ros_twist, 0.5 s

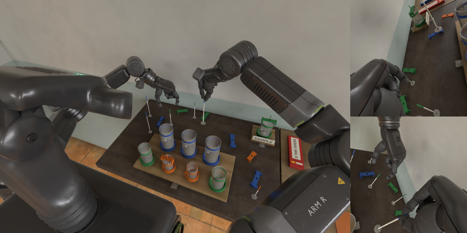R 508 -74 268, 5 5 -100, 68 73 7, 0, tips 15 37 124, 16 53 126, 7 44 73, -10 40 65, -21 39 58. L 556 103 154, 2 -6 -100, -47 88 -6, 40, tips 15 -9 124, 15 -85 126, 7 -43 74, -10 -40 66, -21 -39 60. Base. Camera -5 -198 652, 66 32 -68, 39 -92 -6

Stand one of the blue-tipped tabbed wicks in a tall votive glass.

right_twist: {linear: {x: -0.135, y: 0.061, z: 0.026}, angular: {x: 0.00, y: 0.00, z: 0.09}}
right_gripper: {position: 0.000}
right_thumb: {thumb_x: 0.000, thumb_y: 0.000, thumb_z: 0.000}
right_index: {index_x: 0.000, index_y: 0.000, index_z: 0.000}
right_middle: {middle_x: 0.000, middle_y: 0.000, middle_z: 0.000}
right_ring: {ring_x: 0.000, ring_y: 0.000, ring_z: 0.000}
right_little: {little_x: 0.000, little_y: 0.000, little_z: 0.000}
left_twist: {linear: {x: 0.019, y: 0.008, z: -0.020}, angular: {x: -0.01, y: -0.01, z: 0.06}}
left_gripper: {position: 0.040}
left_thumb: {thumb_x: 0.000, thumb_y: 0.000, thumb_z: 0.000}
left_index: {index_x: 0.000, index_y: 0.000, index_z: 0.000}
left_middle: {middle_x: 0.000, middle_y: 0.000, middle_z: 0.000}
left_ring: {ring_x: 0.000, ring_y: 0.000, ring_z: 0.000}
left_little: {little_x: 0.000, little_y: 0.000, little_z: 0.000}
cmd_vel: {linear: {x: 0.000, y: 0.000}, angular: {z: 0.000}}
